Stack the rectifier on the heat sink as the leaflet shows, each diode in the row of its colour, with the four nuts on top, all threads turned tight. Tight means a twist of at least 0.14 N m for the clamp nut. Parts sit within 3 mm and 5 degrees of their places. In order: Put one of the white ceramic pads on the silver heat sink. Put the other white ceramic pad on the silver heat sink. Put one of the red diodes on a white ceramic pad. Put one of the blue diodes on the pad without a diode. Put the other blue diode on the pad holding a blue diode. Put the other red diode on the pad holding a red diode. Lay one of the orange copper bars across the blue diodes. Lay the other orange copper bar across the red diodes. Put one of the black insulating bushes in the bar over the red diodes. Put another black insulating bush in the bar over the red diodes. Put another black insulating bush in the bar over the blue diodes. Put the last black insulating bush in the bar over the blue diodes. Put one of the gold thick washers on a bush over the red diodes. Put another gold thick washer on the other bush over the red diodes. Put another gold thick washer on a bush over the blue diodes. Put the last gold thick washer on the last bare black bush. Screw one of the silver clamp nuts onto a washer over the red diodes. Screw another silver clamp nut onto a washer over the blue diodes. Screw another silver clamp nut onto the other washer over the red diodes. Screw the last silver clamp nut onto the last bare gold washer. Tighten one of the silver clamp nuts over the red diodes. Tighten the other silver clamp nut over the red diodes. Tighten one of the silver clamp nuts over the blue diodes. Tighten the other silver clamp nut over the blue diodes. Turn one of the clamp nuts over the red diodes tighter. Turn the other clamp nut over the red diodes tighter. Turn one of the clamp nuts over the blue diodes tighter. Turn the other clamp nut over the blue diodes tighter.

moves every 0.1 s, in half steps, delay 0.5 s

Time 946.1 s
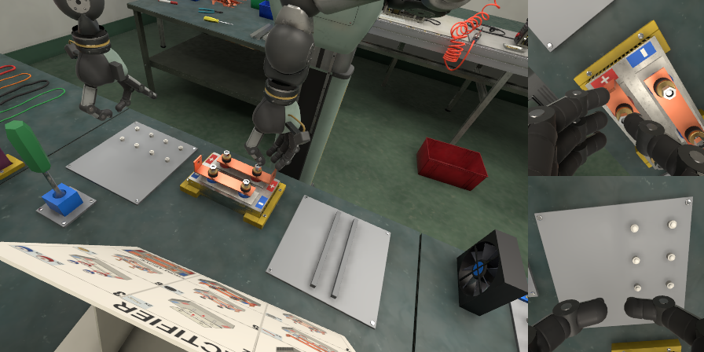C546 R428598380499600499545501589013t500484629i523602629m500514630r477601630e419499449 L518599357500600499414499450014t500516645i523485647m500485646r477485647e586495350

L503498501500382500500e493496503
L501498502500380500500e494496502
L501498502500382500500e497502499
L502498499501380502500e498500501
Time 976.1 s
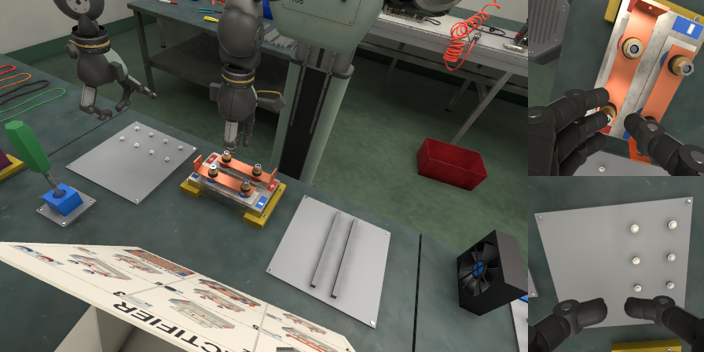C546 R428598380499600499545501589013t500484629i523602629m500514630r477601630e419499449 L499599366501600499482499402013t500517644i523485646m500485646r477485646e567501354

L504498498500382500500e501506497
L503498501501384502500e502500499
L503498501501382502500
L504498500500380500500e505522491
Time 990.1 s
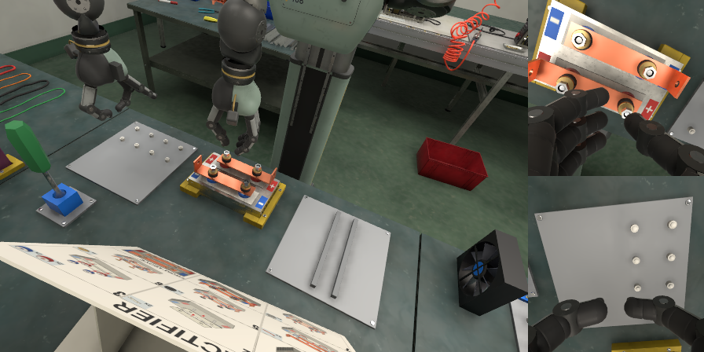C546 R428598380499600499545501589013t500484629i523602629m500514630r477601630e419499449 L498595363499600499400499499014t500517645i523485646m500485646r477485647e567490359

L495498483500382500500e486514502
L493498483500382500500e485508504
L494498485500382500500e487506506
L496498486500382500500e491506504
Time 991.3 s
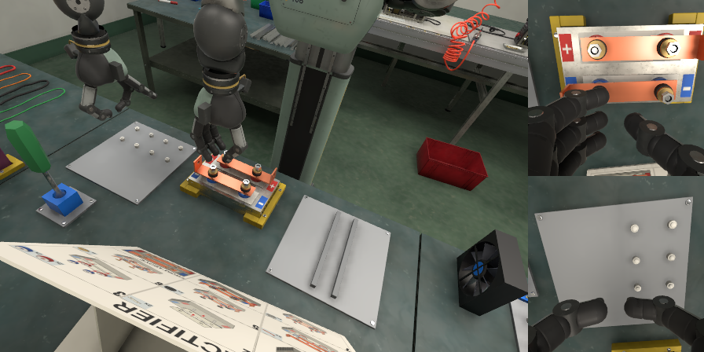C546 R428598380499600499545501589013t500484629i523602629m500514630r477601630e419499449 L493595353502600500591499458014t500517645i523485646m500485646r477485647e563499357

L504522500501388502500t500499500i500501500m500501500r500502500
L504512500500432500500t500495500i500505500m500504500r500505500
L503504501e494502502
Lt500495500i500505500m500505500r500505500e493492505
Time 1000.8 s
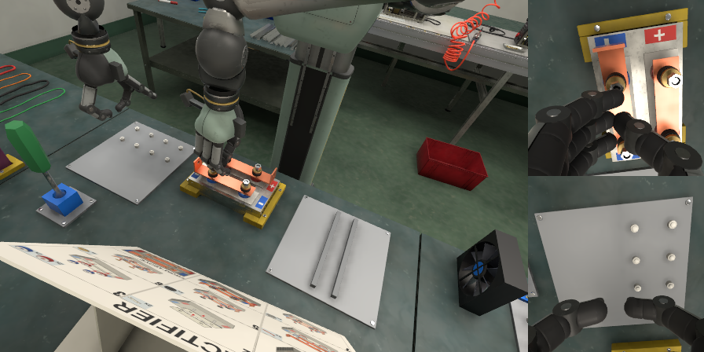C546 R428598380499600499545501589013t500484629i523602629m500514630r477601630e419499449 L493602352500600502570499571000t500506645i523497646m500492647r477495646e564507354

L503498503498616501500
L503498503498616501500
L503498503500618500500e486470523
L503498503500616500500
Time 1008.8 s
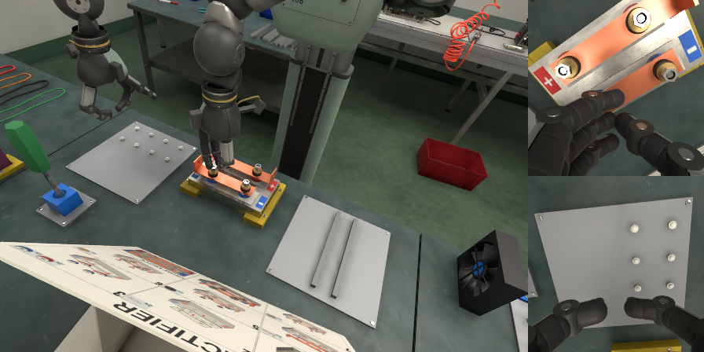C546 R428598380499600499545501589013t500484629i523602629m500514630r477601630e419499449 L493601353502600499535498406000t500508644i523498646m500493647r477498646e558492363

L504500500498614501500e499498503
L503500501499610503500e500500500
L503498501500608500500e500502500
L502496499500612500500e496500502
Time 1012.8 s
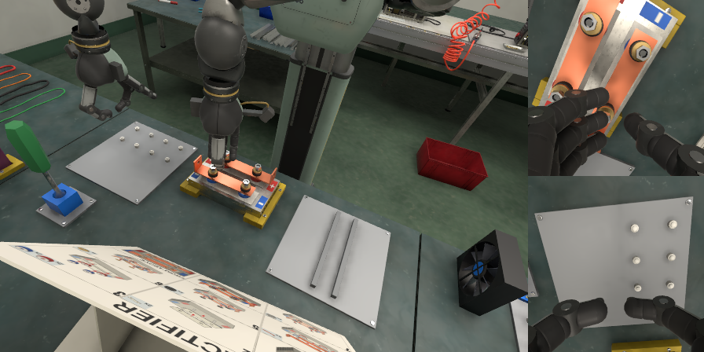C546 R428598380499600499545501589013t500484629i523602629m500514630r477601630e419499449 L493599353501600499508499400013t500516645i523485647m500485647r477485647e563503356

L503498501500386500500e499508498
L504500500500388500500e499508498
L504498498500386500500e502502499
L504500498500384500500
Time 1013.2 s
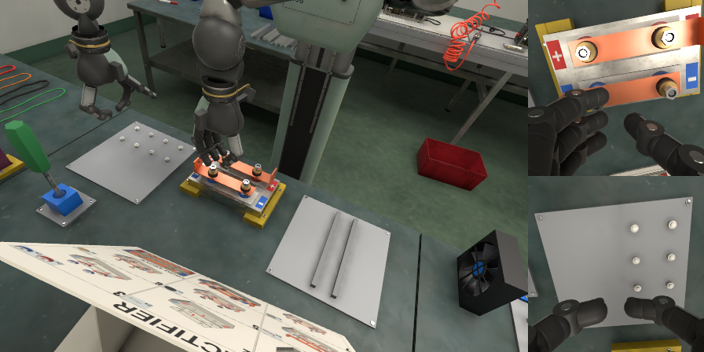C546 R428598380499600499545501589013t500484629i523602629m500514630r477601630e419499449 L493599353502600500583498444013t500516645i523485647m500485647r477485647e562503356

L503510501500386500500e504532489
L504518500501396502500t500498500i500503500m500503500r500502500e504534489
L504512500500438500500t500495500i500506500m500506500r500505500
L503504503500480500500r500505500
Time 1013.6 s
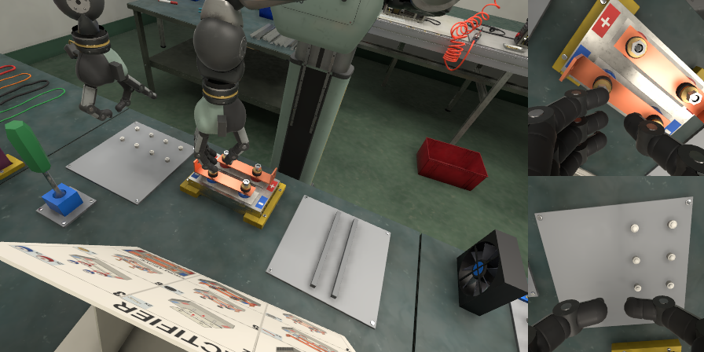C546 R428598380499600499545501589013t500484629i523602629m500514630r477601630e419499449 L493599353501600501596498527013t500516645i523485647m500485647r477485647e563503356

Lt500495500i500506500m500506500r500506500
Lt500495500i500506500m500506500r500506500
L503498501i500506500r500506500
Lt500495500
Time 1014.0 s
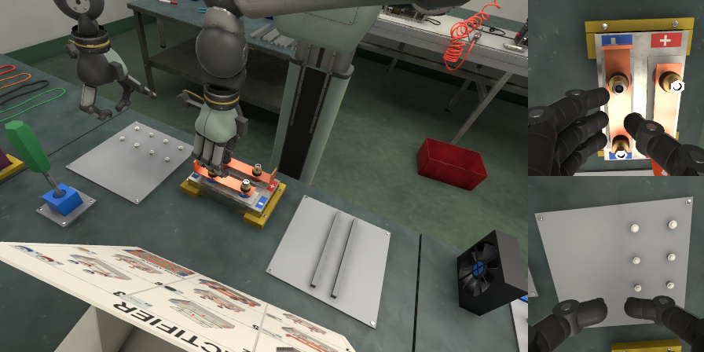C546 R428598380499600499545501589013t500484629i523602629m500514630r477601630e419499449 L493601352500600502549499587012t500516645i523486647m500486647r477486647e564508354

Lt500498499i500502499m500503499r500502499
Lt500494498i500503499m500505498r500503499
L503498501500504500500t500496498i500502499m500504498r500502499
L503498501500508500500
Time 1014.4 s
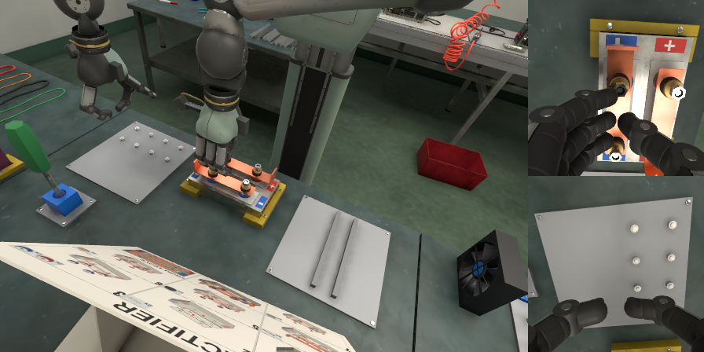C546 R428598380499600499545501589013t500484629i523602629m500514630r477601630e419499449 L493602352500600502546499589000t500511645i523492647m500493647r477492647e564509354

L503498501500538500500t500497499
L503498503500582500500
L502498504498610501500e488470514
L501498502499616503500
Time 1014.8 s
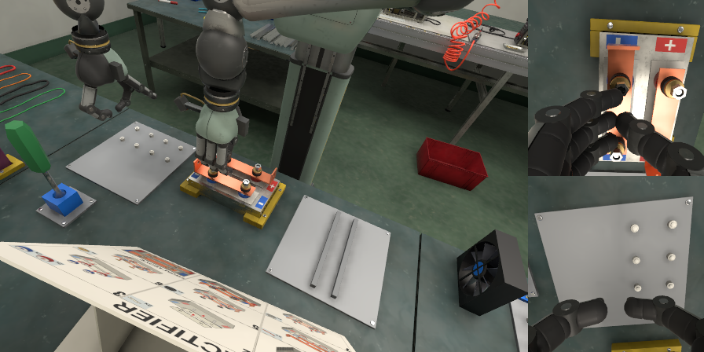C546 R428598380499600499545501589013t500484629i523602629m500514630r477601630e419499449 L493602352500600502546499589000t500508645i523497646m500494647r477497646e564509354

L503496501500616500500
L503498501500616500500e484470518
L503498501500616500500
L503496503500618500500t500498499
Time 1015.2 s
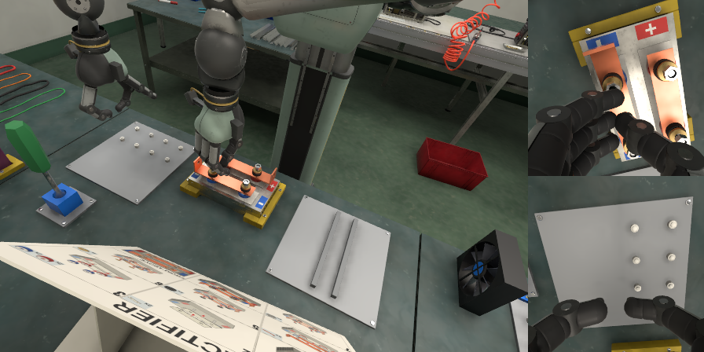C546 R428598380499600499545501589013t500484629i523602629m500514630r477601630e419499449 L493602353501600502579498561000t500508645i523497646m500494647r477497646e563507355

L503498503500618500500e487470521
L503498501498614501500
L503498501498616501500m500503499
L503498503500616500500e486470523
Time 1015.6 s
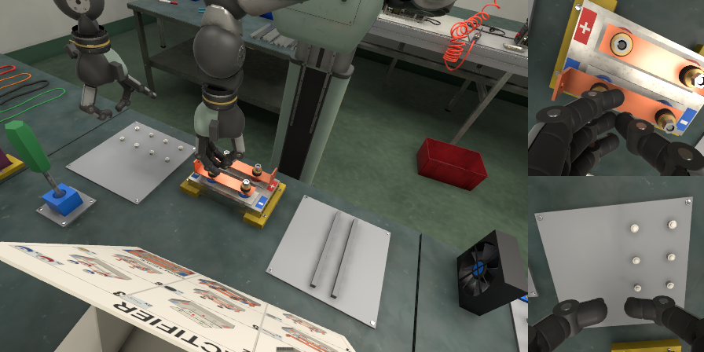C546 R428598380499600499545501589013t500484629i523602629m500514630r477601630e419499449 L493602352502600501597499478000t500508645i523497646m500494647r477497646e561500358

L503498503500618500500
L503498501500618500500
L503498501500614500500
L504498500500614500500e495488513
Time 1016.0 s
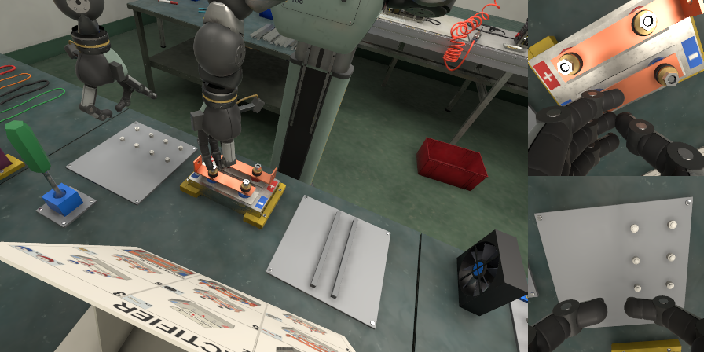C546 R428598380499600499545501589013t500484629i523602629m500514630r477601630e419499449 L493602353502600499544498410000t500508645i523497646m500494647r477497646e559493362

L504498500499612503500e503498501
L503498501499610503500e503502497
L502496499500610500500e496500502
L503498501500610500500e496502502
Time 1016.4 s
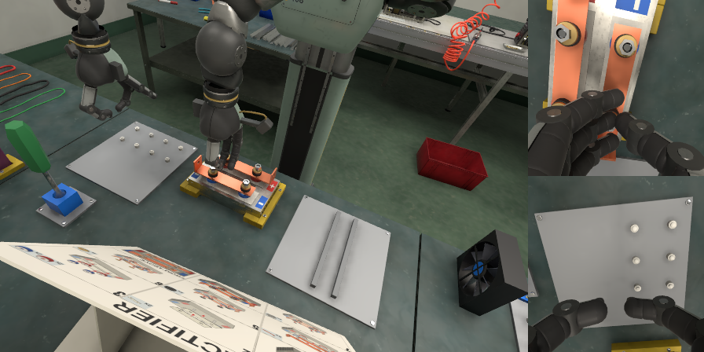C546 R428598380499600499545501589013t500484629i523602629m500514630r477601630e419499449 L493602353501600498457499410000t500508645i523497646m500493647r477497646e556486367

L503498501498612501500e498502501
L504498498498610501500e497504499
L502498499500614500500e496504500
L503500501500612500500e496504500
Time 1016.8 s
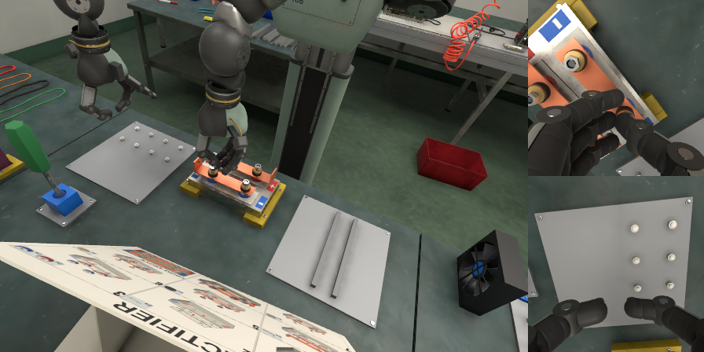C546 R428598380499600499545501589013t500484629i523602629m500514630r477601630e419499449 L493602353499600499404499472000t500508645i523497646m500493647r477497646e556484369

L503500501498610501500e496506500
L503498501498610501500
L501498502500612500500
L501498502500612500500t500501499i500497500m500501499r500497500
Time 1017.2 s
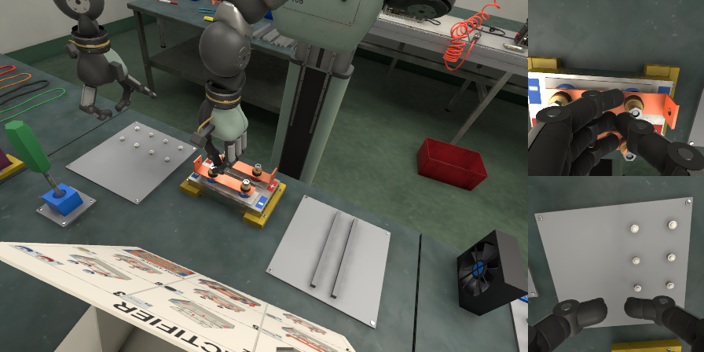C546 R428598380499600499545501589013t500484629i523602629m500514630r477601630e419499449 L493601352499600500410499544000t500508645i523497646m500493647r477497646e556483369

L503498501500608500500t500506500i500492501m500495499r500492501e484494518
L503498501500568500500t500509500i500488501m500492499r500488501
L503498501500524500500
Lt500505500i500494500m500495500
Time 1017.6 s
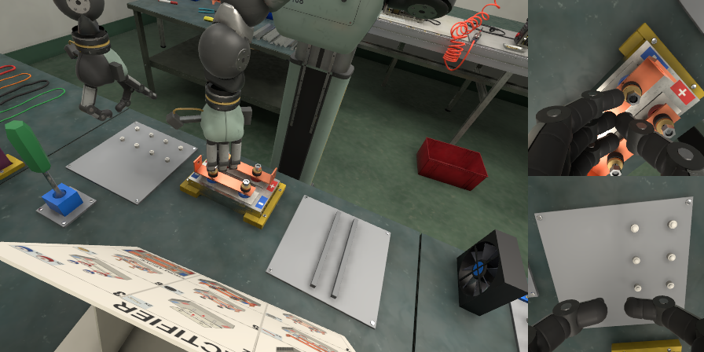C546 R428598380499600499545501589013t500484629i523602629m500514630r477601630e419499449 L493602352499600501485499599000t500508645i523497646m500493647r477497646e555482370

hold
L503498501501492502500e506508489
L503494501501450502500e522518469
L504488500500404500500e532532452
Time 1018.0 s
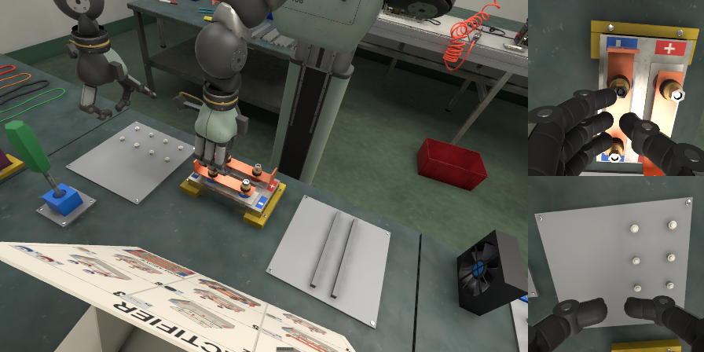C546 R428598380499600499545501589013t500484629i523602629m500514630r477601630e419499449 L493602352500600502545498589007t500514645i523489647m500489646r477489647e552480375

L506482499500386500500e536540447
L506478499500382500500e532540454
L506478499500382500500e523532466
L507480501500384500500
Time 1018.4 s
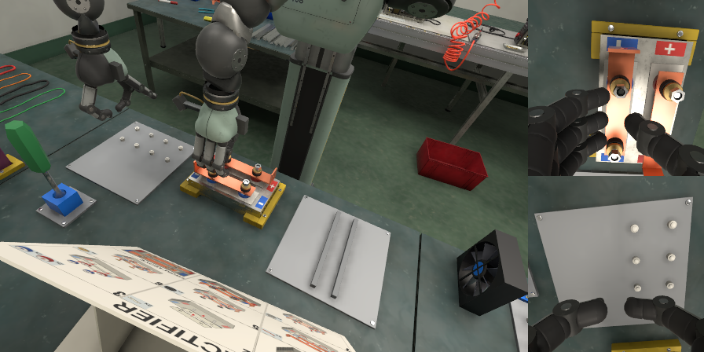C546 R428598380499600499545501589013t500484629i523602629m500514630r477601630e419499449 L493601352500600502539498592014t500517645i523485647m500485647r477485647e553480374

L511488500502384499500
L516494497502382499500
L519498494500382500500
L523500492500382500500
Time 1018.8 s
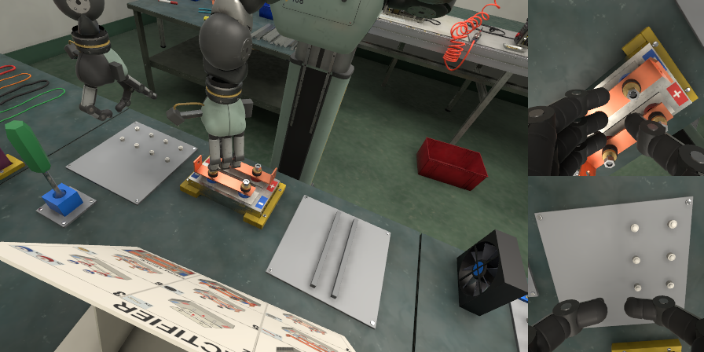C546 R428598380499600499545501589013t500484629i523602629m500514630r477601630e419499449 L493597352498600501455499589014t500517645i523485647m500485647r477485647e561487364

L523500492500382500500e514518487
L525498492502382499500e515514489
L527498491502384499500
L527500491500384500500e515512489
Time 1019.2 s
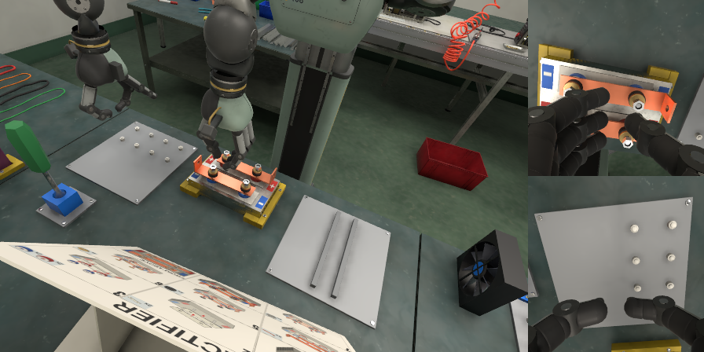C546 R428598380499600499545501589013t500484629i523602629m500514630r477601630e419499449 L495595352498600499402499521014t500517645i523485647m500485647r477485647e566492358

L528500488500382500500e512506493
L526496489500382500500e514496496
L527498491500382500500e515498496
L526498489500382500500e514496496
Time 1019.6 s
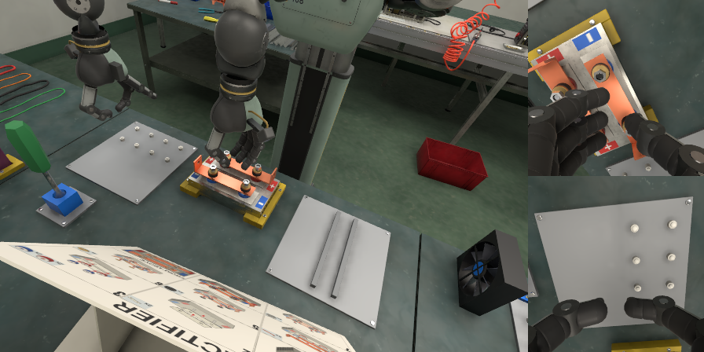C546 R428598380499600499545501589013t500484629i523602629m500514630r477601630e419499449 L500595349500600499423499437014t500517645i523485647m500485647r477485647e570497354

L524498490502382499500e511502495
L522498491502382499500e511504495
L518500492500384500500e511504495
L515498494500382500500e509504496
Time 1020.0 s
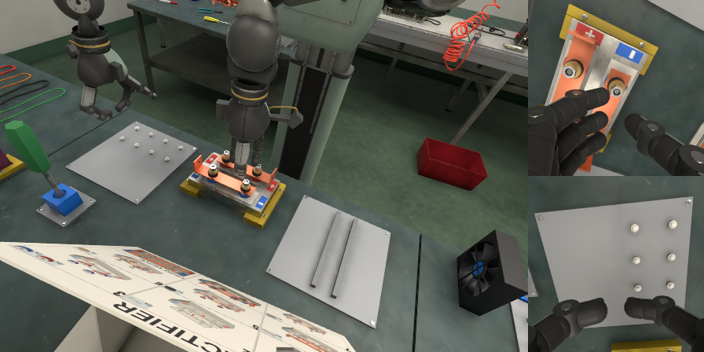C546 R428598380499600499545501589013t500484629i523602629m500514630r477601630e419499449 L505595347501600499490499401014t500517645i523485647m500485647r477485647e574498352

L512502497500384500500e509506496
L510506498500384500500e508520492
L506512499500384500500e505524491
L504518498500382500500e501522493
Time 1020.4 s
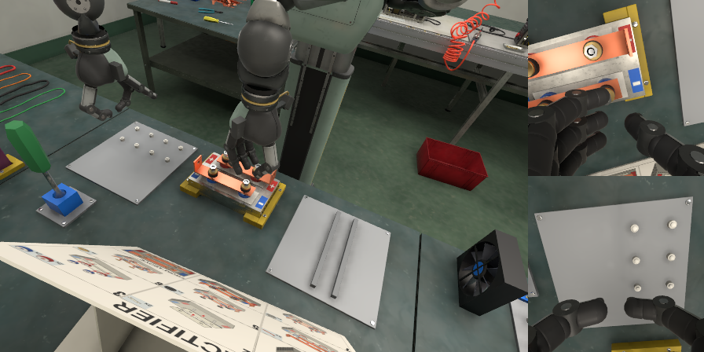C546 R428598380499600499545501589013t500484629i523602629m500514630r477601630e419499449 L509595345502600500571499430014t500517645i523485647m500485647r477485647e578498351

L503522501500380500500e503526492
L503520501500390500500t500499500i500502500m500502500r500502500e505530491
L503514503500432500500t500496500i500505500m500505500r500506500
L503504501498478501500
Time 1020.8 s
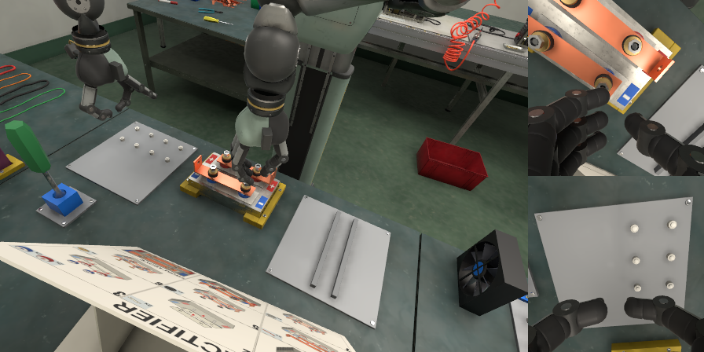C546 R428598380499600499545501589013t500484629i523602629m500514630r477601630e419499450 L512596343502600501599498512014t500517645i523485647m500485647r477485647e581500350

Lt500496500i500505500m500505500r500506500
Lt500496501i500505500m500505500r500506500
Lt500496501i500505500m500505500r500505500
Lt500495500i500505500m500505500
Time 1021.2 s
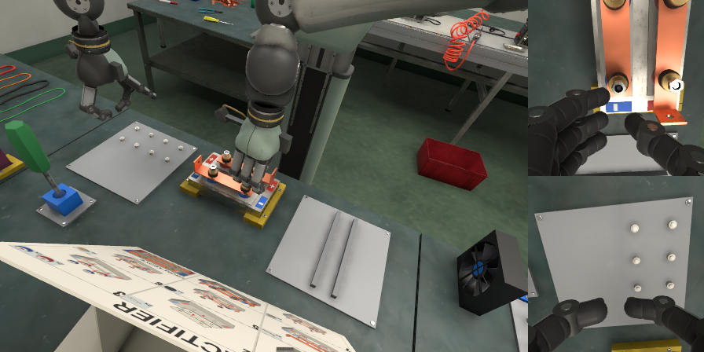C546 R428598380499600499545501589013t500484629i523602629m500514630r477601630e419499450 L512601343500600502549498587013t500517645i523486647m500486647r477486647e582505348

L503498501500502500500t500494500
L503498501500506500500t500496498i500502499m500502499r500503499
L503498501500518500500t500493497i500504498m500505498r500504498
L501498502501556502500t500496498i500502499m500504499r500502499
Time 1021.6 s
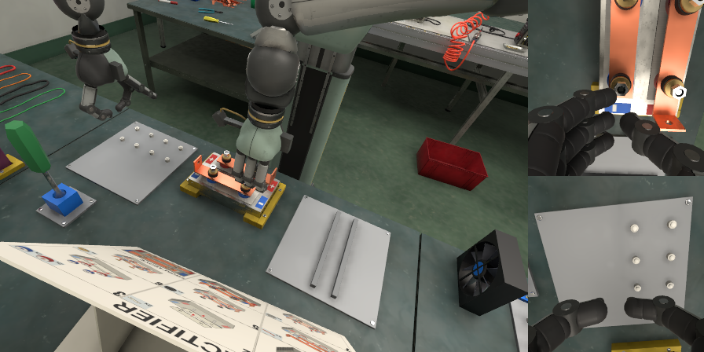C546 R428598380499600499545501589013t500484629i523602629m500514630r477601630e419499450 L512601343500600501546499589002t500512645i523492647m500492647r477493647e582506348

L502498504500594500500
L503498503500614500500e483472512
L501498502500618500500
L501498502500616500500m500504498
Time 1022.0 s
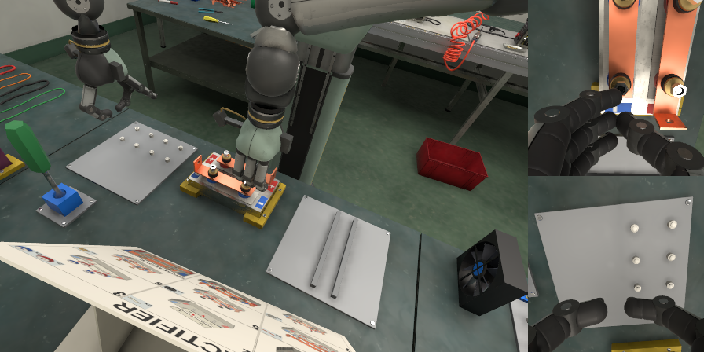C546 R428598380499600499545501589013t500484629i523602629m500514630r477601630e419499450 L512601343500600501549499587000t500508645i523496646m500494647r477496647e582506348

L502498504500614500500e486474513
L503498501500618500500
L503498503500618500500e485472515
L503498503501618502500
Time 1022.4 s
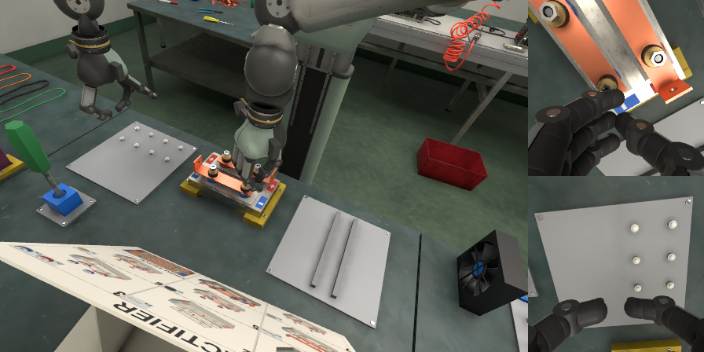C546 R428598380499600499545501589013t500484629i523602629m500514630r477601630e419499450 L512601343501600501594498533000t500508645i523498646m500494648r477498646e580502349

L503498501499616503500e486468519
L503498501498618501500
L503498503500616500500t500497499m500503499
L503498503500616500500
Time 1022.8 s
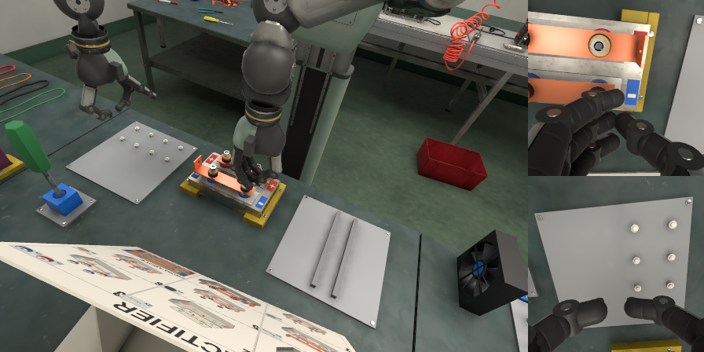C546 R428598380499600499545501589013t500484629i523602629m500514630r477601630e419499449 L512601343502600500591498458000t500508645i523498646m500494647r477498646e577496352

L504498500498614501500
L504498500498612501500e493488509
L503498501500612500500
L503498501500612500500e494498502
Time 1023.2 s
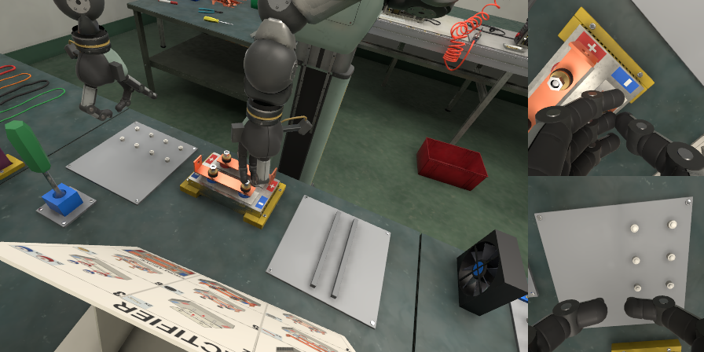C546 R428598380499600499545501589013t500484629i523602629m500514630r477601630e419499449 L512601344501600499514499401000t500508645i523498646m500494647r477498646e575488356

L503498501498610501500
L504500500498612501500e500500500
L504498500500610500500
L502498499500612500500t500498498e496500502
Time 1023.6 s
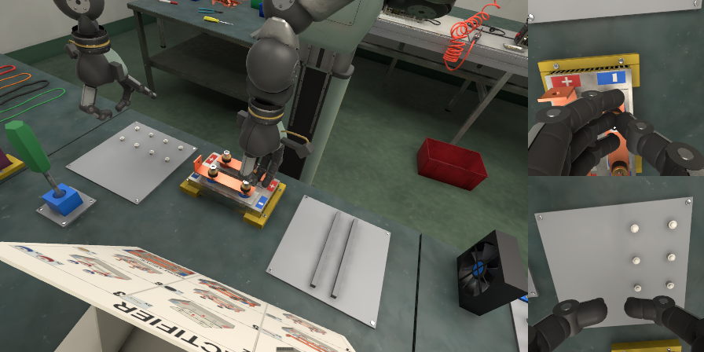C546 R428598380499600499545501589013t500484629i523602629m500514630r477601630e419499449 L512601344500600498434499425000t500508645i523498646m500494647r477498646e573484359

L502498499498610501500e500506496
L503500501500610500500e497506497
L503498501500612500500e496504500
L502498499498610501500t500497499e497508497
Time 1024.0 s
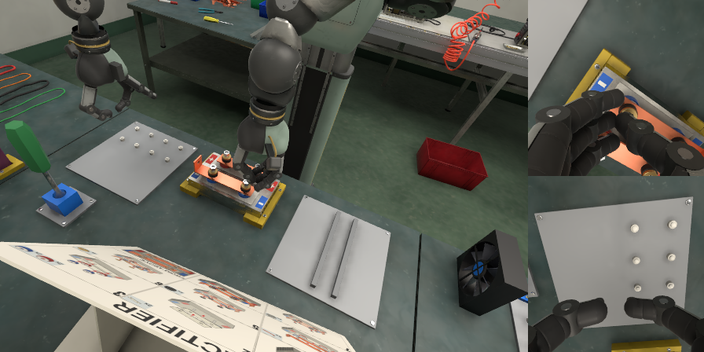C546 R428598380499600499545501589013t500484629i523602629m500514630r477601630e419499449 L512601344499600499400499500000t500508645i523498646m500494647r477498646e573482360

L503498501498612501500
L501498502500610500500t500498499i500499500m500502499r500499500
L499498503500614500500t500501500i500495501m500498499r500495501
L502498504498582501500t500507500i500490501m500493499r500490501
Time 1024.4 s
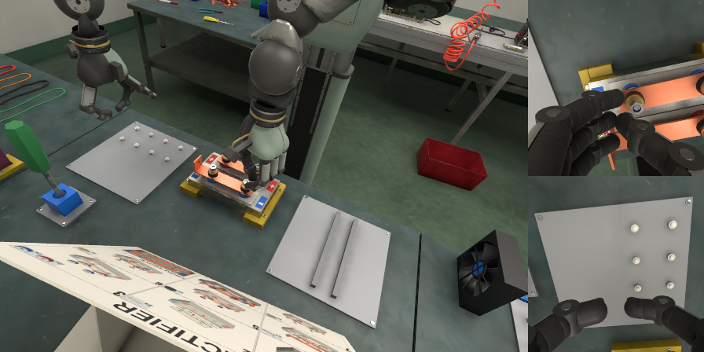C546 R428598380499600499545501589013t500484629i523602629m500514630r477601630e419499449 L512601343499600500426499568000t500508644i523498646m500494647r477498646e573482360

L503498503498538501500t500508501i500489501m500492500r500488501
L503498501m500493500r500491500
Li500495500
Lt500502500
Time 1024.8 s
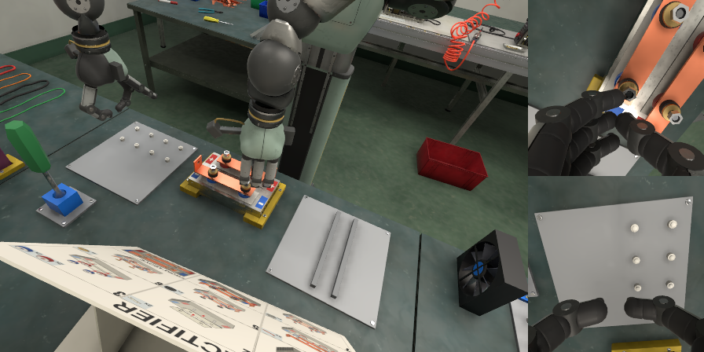C546 R428598380499600499545501589013t500484629i523602629m500514630r477601630e419499449 L512601343499600501502499600000t500508644i523498646m500494647r477498646e571480362

L503496501500480500500
L503492503500434500500e518520477
L503488503501398502500e541542454
L504488500501384502500e548560445
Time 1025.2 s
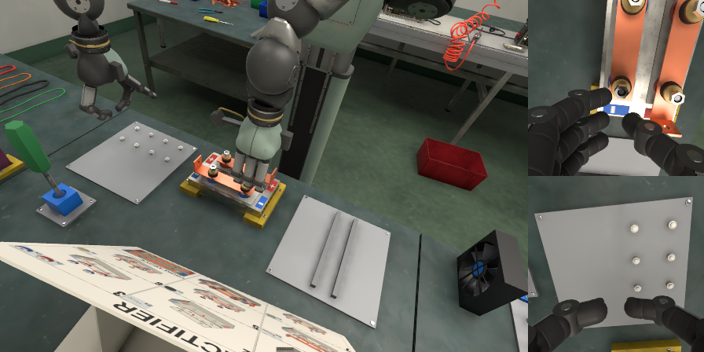C546 R428598380499600499545501589013t500484629i523602629m500514630r477601630e419499449 L512601344500600501539499592012t500515645i523487647m500486647r477486647e568478365

L506490498502384499500e533552460
L504494500502380499500
L502496504500382500500
L504498505500380500500
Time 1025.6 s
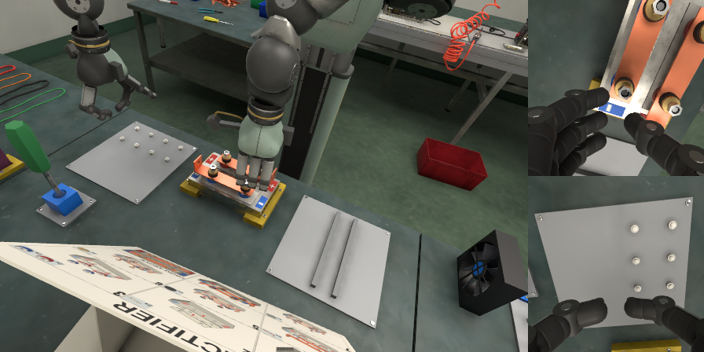C546 R428598380499600499545501589013t500484629i523602629m500514630r477601630e419499449 L512601344500600501518499598014t500516645i523485647m500485647r477485646e570479363

L503498503500384500500
L503500501500384500500
L503500501502384499500e497526493
L501500502502384499500e494518496
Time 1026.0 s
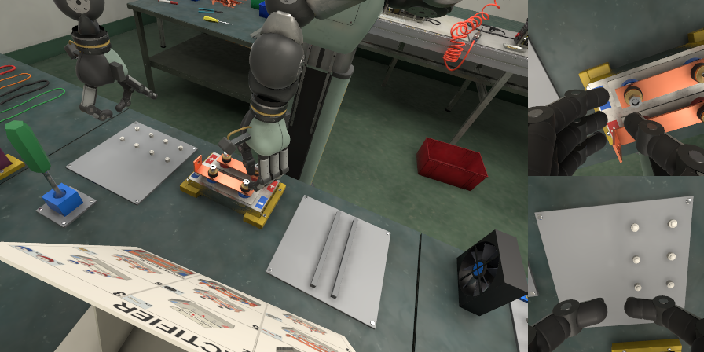C546 R429598380499600499545501589013t500484629i523602629m500514630r477601630e419499449 L512599343498600500435499576014t500517645i523485647m500485647r477485646e579489354

L501498502500388500500
L502498504500386500500e499520494
L503498503500382500500
L503498501500382500500e493510499
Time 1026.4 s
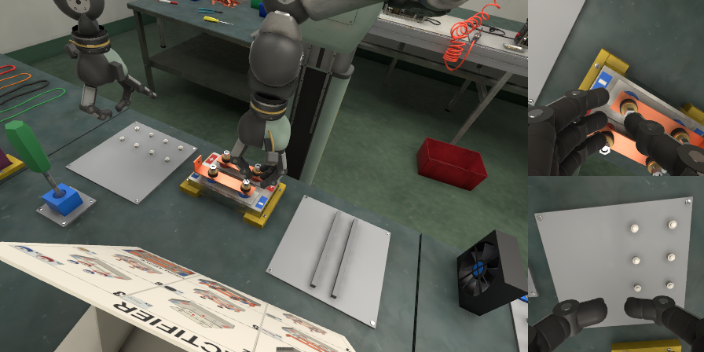C546 R428598380499600499545501589013t500484629i523602629m500514630r477601630e419499449 L512599344499600499401499485014t500517645i523485647m500485647r477485646e581496351

L503500501500382500500e492502501
L501498502500382500500e491496504
L501498502500384500500e493498503
L502498499500382500500e494504501
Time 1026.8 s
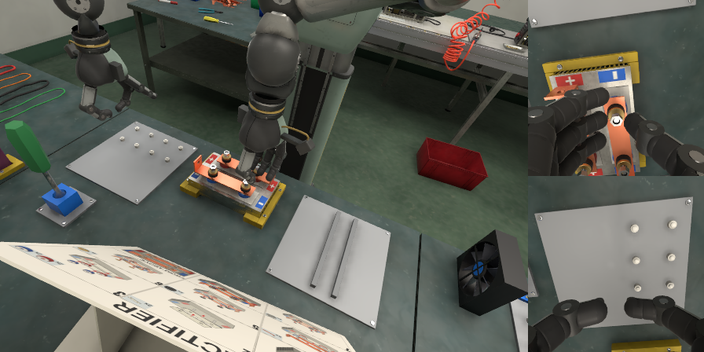C546 R428598380499600499545501589013t500484629i523602629m500514630r477601630e419499450 L512599344500600499439499421014t500517645i523485647m500485647r477485646e581500349

L503500501500382500500e496504500
L503500501501382502500e497506499
L503498501501384502500e500502500
L503498501500384500500
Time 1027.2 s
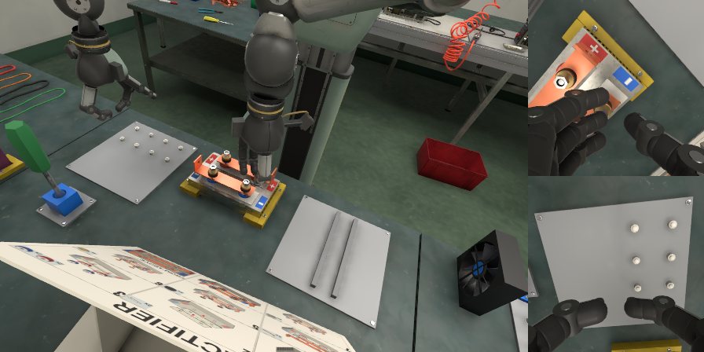C546 R428598380499600499545501589013t500484629i523602629m500514630r477601630e419499449 L512599344501600499524499403014t500517645i523485647m500485647r477485646e581501349

L502498499500382500500e497506499
L504498498501382502500
L504500500500384500500e506520493
L505512502502382499500
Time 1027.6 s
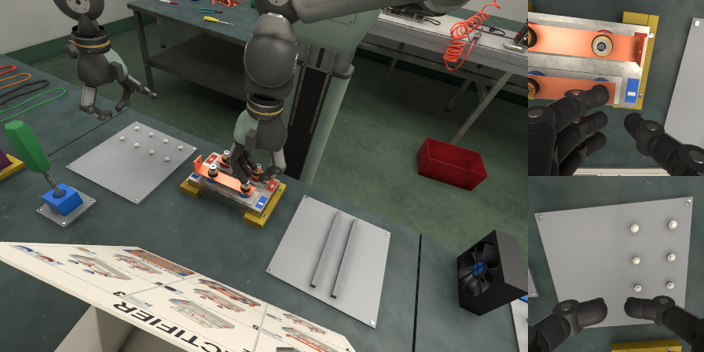C546 R428598380499600499545501589013t500484629i523602629m500514630r477601630e419499449 L512599344501600501595499469014t500517645i523485647m500485647r477485646e580501349

L503518501500398500500t500497500i500502500m500502500r500502500e501530493
L503512501500442500500t500495500i500505500m500505500r500505500e499512498
Lt500495500e496498502
L503498503t500495500i500505500m500505500r500505500
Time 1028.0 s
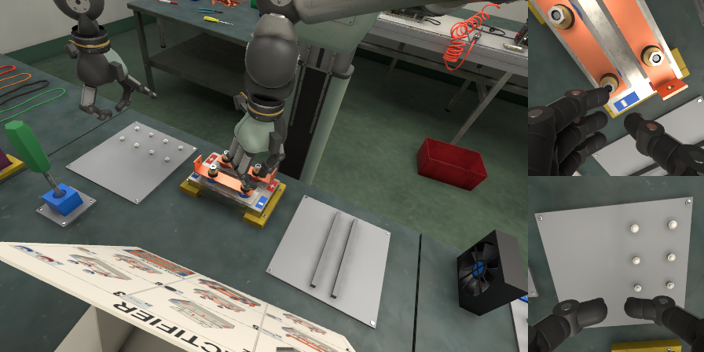C546 R428598380499600499545501589013t500484629i523602629m500514630r477601630e419499450 L512599344500600501584499555014t500517645i523485647m500485647r477485646e581503349

Lt500495500i500505500m500505500r500505500
Lt500495500i500505500m500505500r500505500
Lt500495500i500505500m500505500r500505500
Lt500497498i500502499m500502499r500502499
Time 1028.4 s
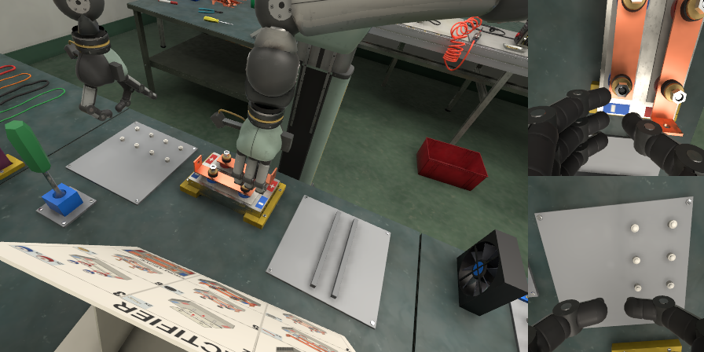C546 R428598380499600499545501589013t500484629i523602629m500514630r477601630e419499450 L512601343500600502539499592009t500514645i523487647m500487647r477488647e582507347

L503498501500506500500t500493497i500504499m500505498r500503499
L501498502500524500500t500495498i500502499m500504498
L501498502498566501500t500496499i500501500m500503499r500501500
L501498502498602501500t500497499e489474509
